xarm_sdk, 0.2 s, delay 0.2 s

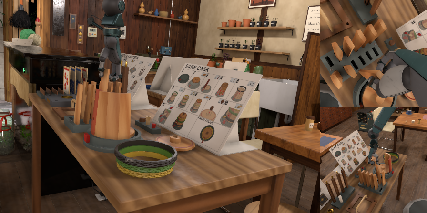R 416 335 211, -50 -33 -80, 67 44 -60, 6, tips 19 59 116, 23 79 99, 3 81 105. Base. Camera 360 -691 323, 26 94 -20, 96 -25 9
arm.set_servo_cartesian([416.4, 335.4, 211.0, -143.2, 0.0, 123.4])
arm.set_gripper_position(53)
arm.move_thumb(19.4, 58.8, 115.8)
arm.move_index(22.8, 78.8, 99.3)
arm.move_middle(3.5, 80.7, 104.7)
base.move(0.0, 0.0, 0.0)

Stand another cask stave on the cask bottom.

arm.set_servo_cartesian([449.4, 285.9, 214.6, -142.9, -0.1, 157.0])
arm.set_gripper_position(0)
arm.move_thumb(20.1, 64.0, 112.7)
arm.move_index(22.8, 77.3, 99.4)
arm.move_middle(3.5, 80.3, 104.8)
